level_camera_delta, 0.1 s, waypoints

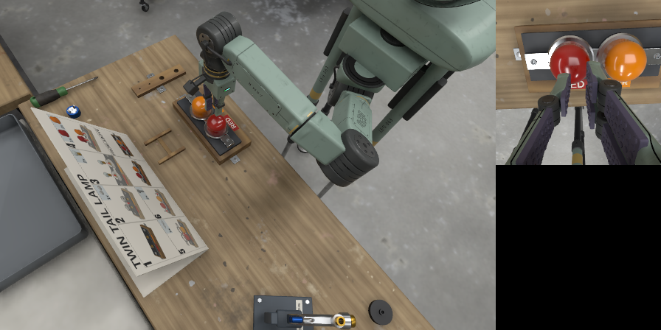R -6 710 499, -1 100 0, -58 0 81, 16. Camera 1714, 10 90 42, 99 -11 0

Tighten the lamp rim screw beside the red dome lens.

R522504475500475499500
